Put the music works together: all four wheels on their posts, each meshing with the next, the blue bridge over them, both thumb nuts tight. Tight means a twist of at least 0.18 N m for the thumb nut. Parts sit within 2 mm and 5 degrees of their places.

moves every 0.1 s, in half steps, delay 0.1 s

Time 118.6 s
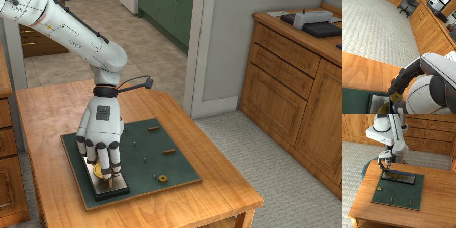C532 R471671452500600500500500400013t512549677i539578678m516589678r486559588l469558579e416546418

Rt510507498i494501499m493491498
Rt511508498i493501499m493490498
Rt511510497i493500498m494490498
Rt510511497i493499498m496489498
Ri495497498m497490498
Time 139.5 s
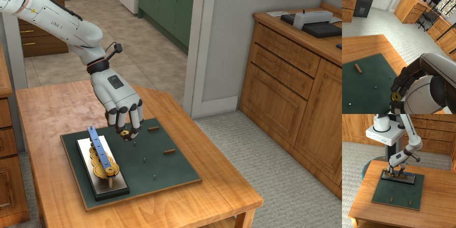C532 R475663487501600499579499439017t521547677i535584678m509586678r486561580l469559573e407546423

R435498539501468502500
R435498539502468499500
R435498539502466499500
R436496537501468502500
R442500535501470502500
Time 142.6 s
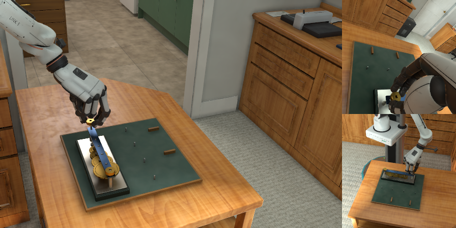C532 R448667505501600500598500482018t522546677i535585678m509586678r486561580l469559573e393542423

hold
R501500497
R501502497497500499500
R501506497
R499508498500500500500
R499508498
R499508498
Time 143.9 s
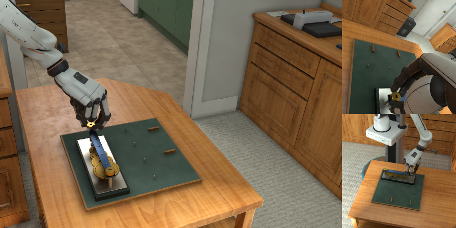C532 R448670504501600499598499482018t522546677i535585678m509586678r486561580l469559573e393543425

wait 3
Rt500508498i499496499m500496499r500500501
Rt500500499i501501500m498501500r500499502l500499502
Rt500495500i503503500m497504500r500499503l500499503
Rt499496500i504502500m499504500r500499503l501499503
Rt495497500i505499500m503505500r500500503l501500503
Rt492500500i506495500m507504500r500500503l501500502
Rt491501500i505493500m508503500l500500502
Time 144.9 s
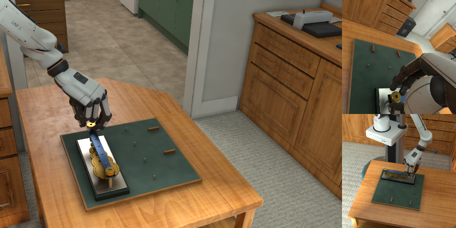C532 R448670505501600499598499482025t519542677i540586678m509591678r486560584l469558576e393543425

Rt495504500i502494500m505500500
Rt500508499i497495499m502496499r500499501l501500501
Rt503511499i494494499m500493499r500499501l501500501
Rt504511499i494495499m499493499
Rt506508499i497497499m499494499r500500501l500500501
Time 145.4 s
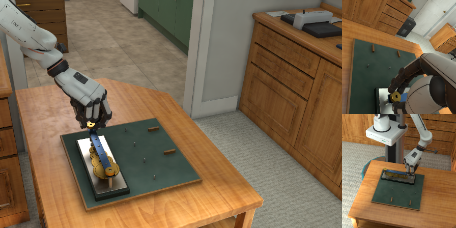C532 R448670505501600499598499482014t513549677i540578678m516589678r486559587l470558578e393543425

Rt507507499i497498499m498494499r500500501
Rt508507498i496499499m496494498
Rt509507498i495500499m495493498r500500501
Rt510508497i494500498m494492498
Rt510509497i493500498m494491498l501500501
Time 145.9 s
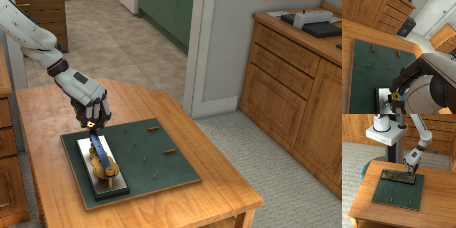C532 R448670504501600499598499482016t519547677i536583679m512587678r486559588l469558579e393543425

Rt509510497i493499498m495491498
Rt507511498i494498499m496491499
Rt505511498
Rt504499500i499503500m497500500
Rt504496500i501505500m495502500
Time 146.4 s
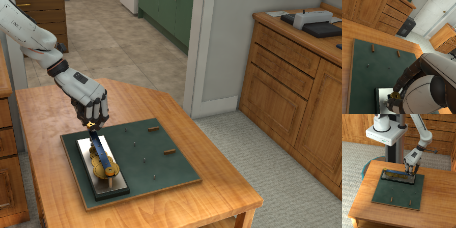C532 R448670504501600499598499482015t529548677i528588679m504580678r486559588l470558580e393543425

Rt501496500i503504500m497504500
Rt494495500i507500500m502507500
Rt486497500i511493500m510510500
Rt483499500i512489500m514509500
Rt487502500i508490500m512505500
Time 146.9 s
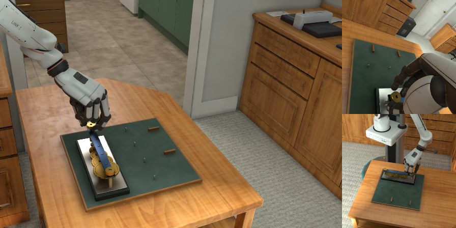C532 R448670505501600499598499482026t522542677i538588679m507590678r486559588l470558580e393543425

Rt494506499i502492499m506499499
Rt501510499i496493499m502494499
Rt503512498i494494498m499492499
Rt505509499i496497499m499493499
Rt506508498i497498499m498494498
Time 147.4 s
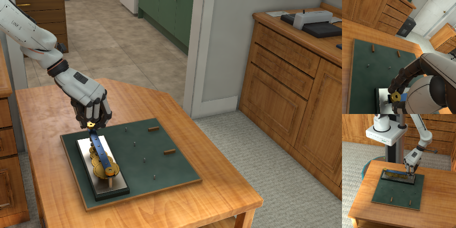C532 R448670505501600499598499482014t513548677i539578678m516589678r486559588l470558580e393543425

Rt507507498i497499499m497493498
Rt508507498i495500499m495493498
Rt509508498i494501499m494492498
Rt510509498i493501499m494491499
Rt510510497i493499498m494490498
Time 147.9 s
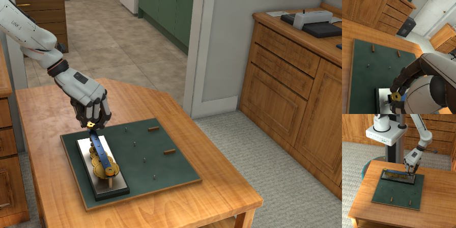C532 R448670504501600499598499482018t520547677i535584679m511587678r486559588l470558580e393543425

Rt508511497i494498498m495490498
Rt506511497i495497498m497491498
Rt504501500i498501500m497498500
Rt504498500i501504500m496501500
Rt503497500m496503500
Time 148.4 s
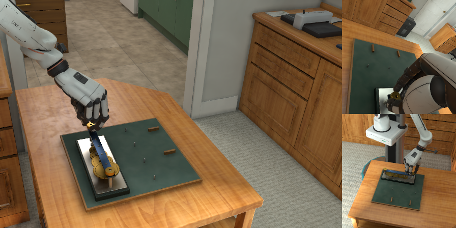C532 R448670504501600499598499482017t530547677i527590678m503580678r486559588l470558580e393543425

Rt497496500i506501500m500506500
Rt489496500i510496500m507509500
Rt483498500i513491500m512510500
Rt484501500i510489500m513507500
Rt491504500i504491500m508502500
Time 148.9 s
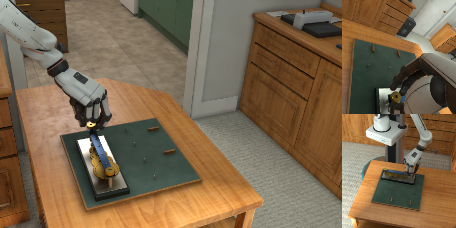C532 R448670505501600499598499482026t518542677i541586679m510591678r486559588l470558580e393543425

Rt499509499i498493499m504496499
Rt503512498i494494498m500492499
Rt505510499i495496499m499492499
Rt506508499i496497499
Rt507508498i497498499m497494498
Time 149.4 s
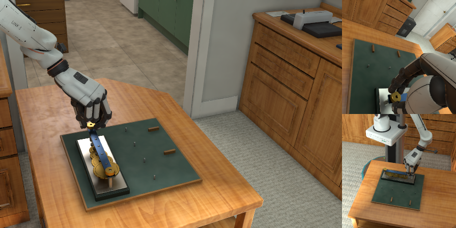C532 R448670505501600499598499482015t514547677i539579678m516589678r486559588l470558580e393543425

Rt508508498i496499499m496493498
Rt509509497i495500498m494492498
Rt510509497i493500498m494492498
Rt509510497i493499498m494491498
Rt508511498i493497499m496492499
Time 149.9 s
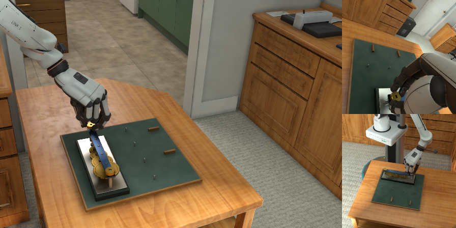C532 R448670504501600499598499482017t523547677i534586678m509584677r486559588l470558580e393543425

Rt506511498i494496499m497492499
Rt504501500i497501500m497498501
Rt504498499i500503499m496501500
Rt503496499i501504499m495503500
Rt500496500i503502500m498505500
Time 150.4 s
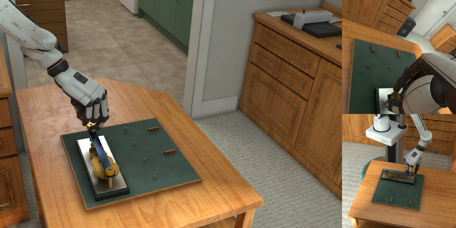C532 R448670504501600499598499482017t531547677i528590678m503580678r486559588l470558580e393543425

Rt492496500i508498500m504508500
Rt485497500i512492500m510510500
Rt483500500i512489500m513509500
Rt488502500i507491500m510504500
Rt496507499i500493499m506498499
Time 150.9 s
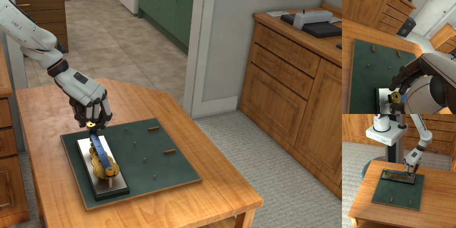C532 R448670505501600499598499482024t515543677i542583679m512593678r486559588l470558580e393543425

Rt502511499i495493499m502493499
Rt504512499i494494499m500492499
Rt505508499i496497499m499494499
Rt506507499i497498499m498494499
Rt507507498i496499498m496494498
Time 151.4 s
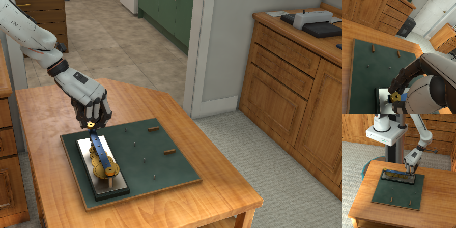C532 R448670505501600499598499482014t514548677i539579678m516589678r486559588l470558580e393543425

Rt509507498i495500499m495493499
Rt509508497i494500498m494492498
Rt509509498i494500499m494491499
Rt509510497i493499498m495491498
Rt507511498i494498499m496491499
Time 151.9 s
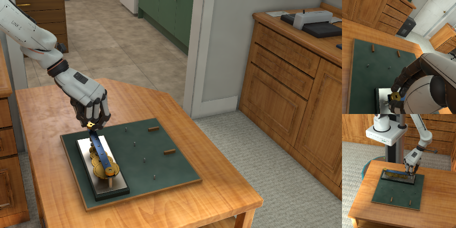C532 R448670504501600499598499482017t523547677i533586678m508584678r486559588l470558580e393543425

Rt506511497i495497498
Rt504500500i499502500m497499500
Rt504497500i501505500m495502500
Rt502496500i502504500m496503500
Rt496495500i506501500m501507500
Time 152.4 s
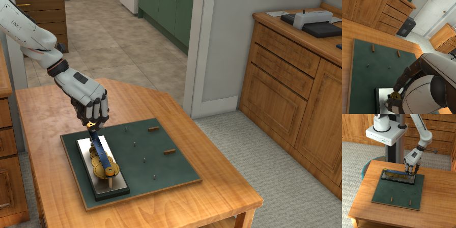C532 R448670504501600499598499482019t531546677i528591678m501581678r486559588l470558580e393543425

Rt488496500i511495500m508509500
Rt483499500i513490500m513510500
Rt485502500i509489500m512506500
Rt492505499i503491499m508501499
Rt500509499i497493499m503495499
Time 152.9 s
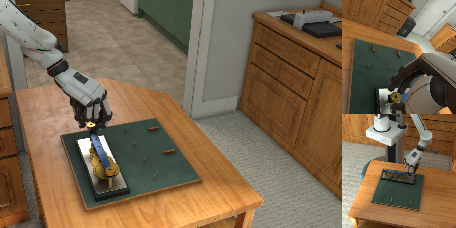C532 R448670505501600499598499482023t513543677i543582679m514593678r486559588l470558580e393543425

Rt503512499i494494499m500492499
Rt505509499m499493499
Rt506507498i497498499m498494498
Rt507507498i497499499m497494498
Rt508507498i496500499m495493498
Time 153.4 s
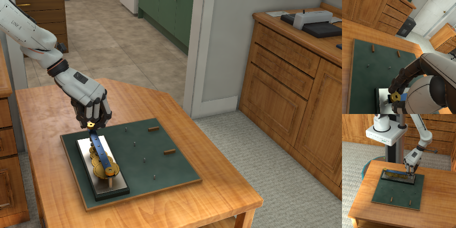C532 R448670505501600499598499482014t514548677i539579678m516589678r486559588l470558580e393543425

Rt509508498i494501499m494492499
Rt510509498i493501499m494491499
Rt510510497i493500498m495490498
Rt508511497i494498498m496490498
R499500498t506511497i495497498m497491498
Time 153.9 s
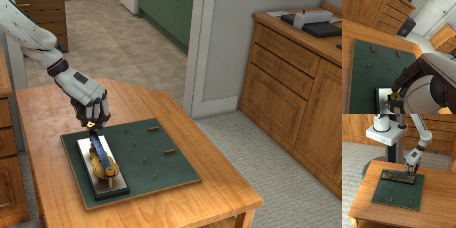C532 R448670504501600499598499482018t525547677i531587678m507584678r486559588l470558580e393543425

Rt504502500i497501500m497497500
Rt504499500i500503500m496501500
Rt503497500i502504500m495502500
Rt499496500i505502500m499505500
Rt491496500i509497500m505508500
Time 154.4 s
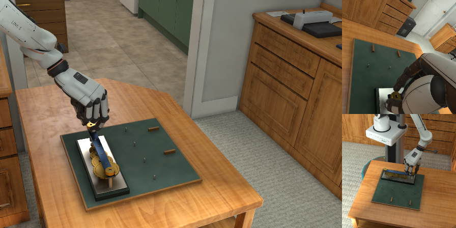C532 R448670504501600499598499482021t532545677i529592678m500582678r486559588l470558580e393543425

Rt484498500i512492500m512510500
Rt483500500i511489500m513508500
Rt489503500i506491500m510503500
Rt497508499i499493499m505497499
Rt503512498i495493498m501493498
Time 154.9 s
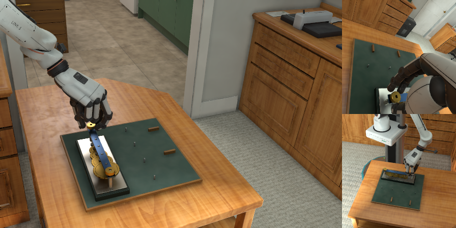C532 R448670504501600499598499482021t512544677i543581679m516593678r486559588l470558580e393543425

Rt504511498i494494499m499493499
Rt506508499i496497500m498493499
Ri496498499m497493499
Rt508508498i496499498m496493498
Rt509509498i495500498m495492498
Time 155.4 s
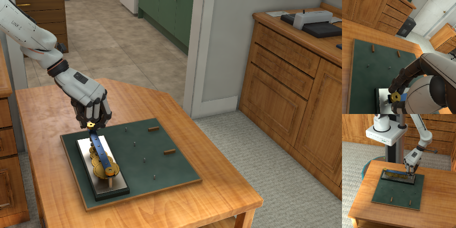C532 R448670505501600499598499482016t515547677i538580679m515589678r486559588l470558580e393543425

Rt510509497i494500498m494492498
Rt510510497i493499498m494491498
Rt509511497i493498498m495491498
Rt507511498i494496499m496492499
Rm498493499
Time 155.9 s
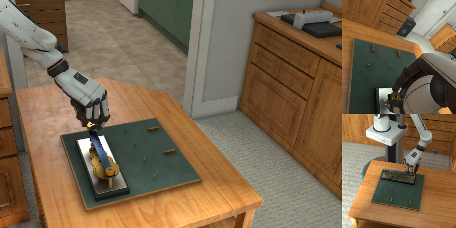C532 R448671504501600499598499482016t527547677i530588678m506581677r486559588l470558580e393544425

Rt503499500i499502500m496501501
Rt503496499i501504499m495503500
Rt501495499i503503499m497505500
Rt495495500i507499500m502507500
Rt487497500i512494500m509510500
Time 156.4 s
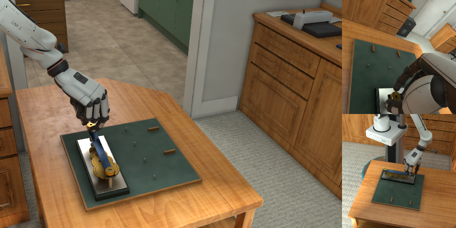C532 R448670505501600499598499482022t531544677i530592678m501583678r486559588l470558580e393543425

Rt483499500i512489500m513510500
Rt486502500i508490500m512506500
Rt494506500i501492500m507499500
Rt501510499i496493499m502494499
Rt504512499i494494499m499492499
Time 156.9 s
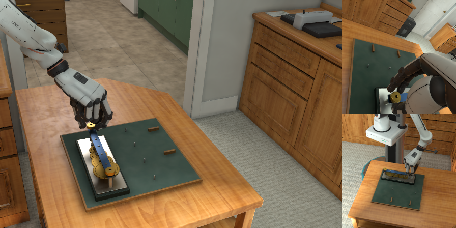C532 R448670504501600499598499482018t513546677i542579678m516592678r486559588l470558580e393543425

Rt505508499i496497499m499493499
Rt506507499i497498499
Rt507507498i497499498m497494498
Rt508507498i495500498m495493498
Rt509508497i494500498m494493498
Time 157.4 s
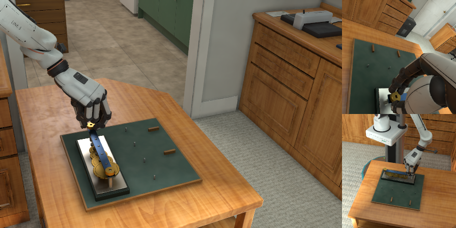C532 R448670504501600499598499482015t516548677i538581678m515588678r486559588l470558580e393543425

Rt509509498i493500499m494492499
Rt509510498i493499499m495491499
Rt508510498i494498499m496491499
Rt506511497i495497498m497492498
Rt504501500i498502500m497498500
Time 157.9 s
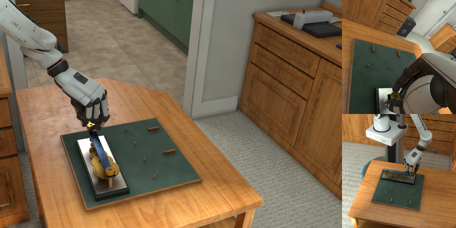C532 R448670504501600499598499482016t527547677i529588679m506581678r486559588l470558580e393543425

Rt504497500i500504500m495502500
Rt503496500i502504500m496503500
R501500497t497495500i505501500m500506500
Rt489496500i510496500m507509500
Rt483499500i513491500m512510500
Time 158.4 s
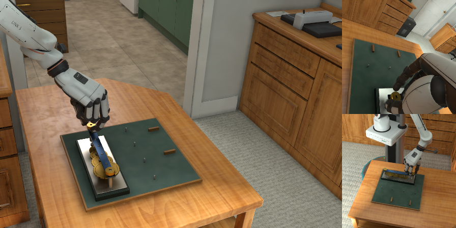C532 R448671504501600499598499482024t530543677i531592678m502584678r486559588l470558580e393544425

Rt484501500i511489500m513508500
Rt491504499i504491499m509502499
Rt499508499i498493499m504496499
Rt503512498i494494499m500492499
Rt506510499m499492499
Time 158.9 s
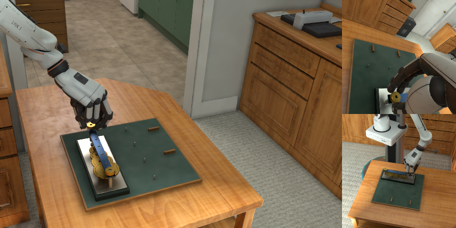C532 R448671504501600499598499482016t513547677i542578678m516590677r486559588l470558580e394544425

Ri496498499
Rt507508499i497499499m497494499
Rt508508498i496500499m496494499
Rt509508498i495500499m494493499
Rt510509497i494500498m494492498
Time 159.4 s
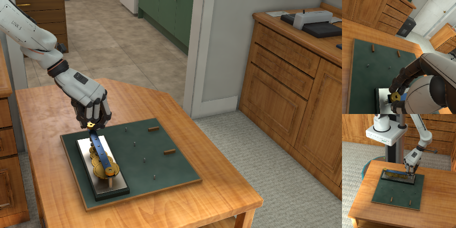C532 R448670504501600499598499482016t517547677i537581679m513587678r486559588l470558580e394543425

Rt510510497i493500498m494491498
Rt509511497i493499498m495491498
Ri494498499m497491499
Rt505502499i497502500m497497500
Rt504500499i500503500m496501500
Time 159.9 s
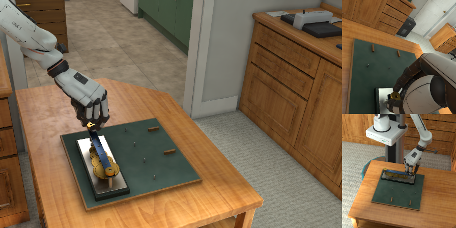C532 R448670504501600499598499482017t528546677i528588678m505580678r486559588l470558580e394544425

Rt504498500i501505500m495503500
Rt500497500i504503500m498505500
Rt493496500i508499500m504508500
Rt485497500i512492500m511510500
Rt483500500i512489500m514509500
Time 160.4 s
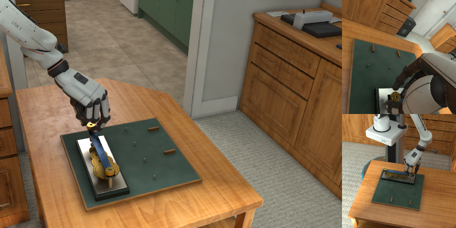C532 R448671504501600499598499482025t527542677i534591678m503587678r486559588l470558580e394544425

Rt488503500i507490500m511504500
Rt496507499i500492499m505498499
Rt501511499i495493499m501493499
Rt503512498i494494498m499492499
Rt505509499i496497499m499493499
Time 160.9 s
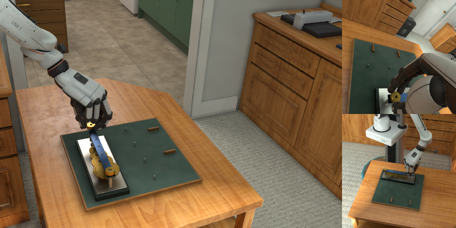C532 R448671504501600499598499482016t513547677i541578678m516589677r486559588l470558580e394544425

Rt506508498i497498499m498494499
Rt508508498i496499499m497494498
Rt509509498i495500499m495493499
Rt510509498i494500499m494492499
Rt510510497i493500498m494491498
Rt509511497i493498498m495491498
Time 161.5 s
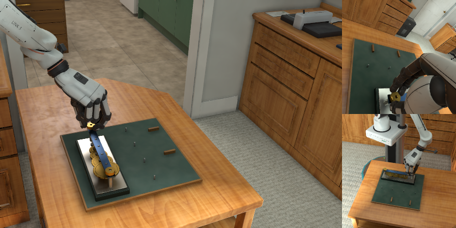C532 R448670504501600499598499482018t519546678i536584679m511586678r486559588l470558580e394543425

Rt508512497i494497498m496492498
Ri496496498
Rt504501500i499502500m496500501
Rt504497500i501504500m495503501
R500498500t502496500i502503500m496504501
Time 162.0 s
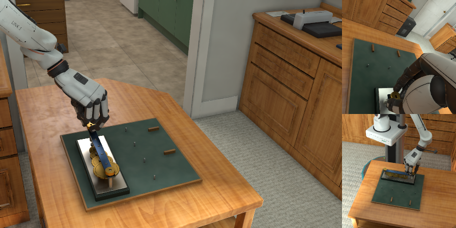C532 R448671504501600499598499482016t529547677i527589678m504579677r486559588l470558580e394544425

Rt496496500i506500500m501507500
Rt488497500i511495500m508510500
Rt483499500i513490500m513510500
Rt485502500i509489500m512506500
Rt493505499i502492499m507500499
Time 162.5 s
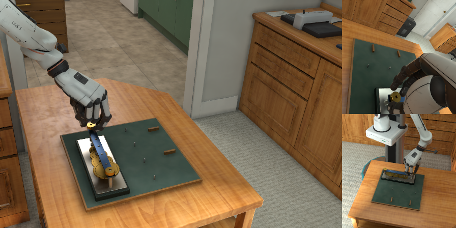C532 R448671504501600499598499482025t520542677i540587679m509591678r486559588l470558580e394544426

Rt500509499i497493499m503495499
Rt503511498i494494498m500493499
Rt505509499i496496499m499493499
Rt506508499i496498499
Rt507508498i496499499m497494498
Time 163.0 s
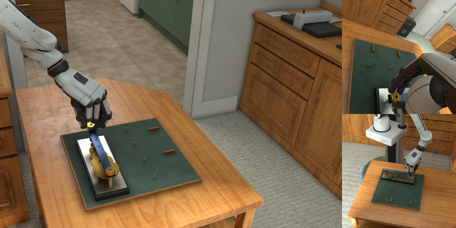C532 R448671505501600499598499482014t513548677i540579678m516588678r486559588l470558580e394544425

Rt508508498i495499499m496494499
Rt509508498i495499499m494493499
Rt509509498i494499499m494492499
Rt509510497i493499498m494492498
Rt508511497i493498498m496492498
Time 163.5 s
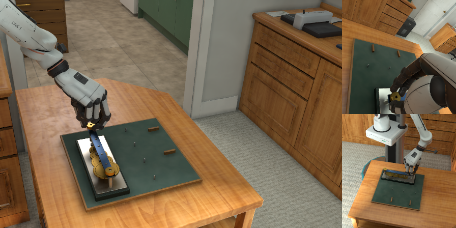C532 R448671504501600499598499482017t522547678i535584679m510585678r486559588l470558580e394544425

Rt506511497i495497498m497493499
Rt504501500i498502500m497499501
Rt504498500i500504500m496501501
Rt503497500i501505500m496503500
Rt499496500i504502500m499505500
